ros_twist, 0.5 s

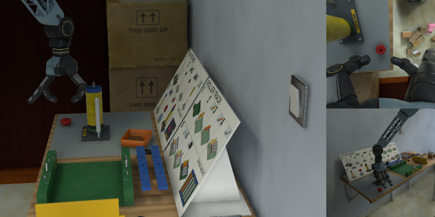R 270 790 102, 1 -1 -100, -97 -24 0, 52, tips 0 -38 162, 30 120 161, 0 36 164, -30 120 161. Camera 1218 -962 723, -29 90 -32, 95 30 -1

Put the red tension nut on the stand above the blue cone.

twist: {linear: {x: -0.007, y: 0.003, z: -0.095}, angular: {x: 0.00, y: 0.00, z: 0.64}}
gripper: {position: 0.053}
thumb: {thumb_x: 0.000, thumb_y: 0.000, thumb_z: 0.000}
index: {index_x: 0.000, index_y: 0.002, index_z: -0.001}
middle: {middle_x: 0.000, middle_y: 0.000, middle_z: 0.000}
ring: {ring_x: 0.000, ring_y: 0.000, ring_z: 0.000}
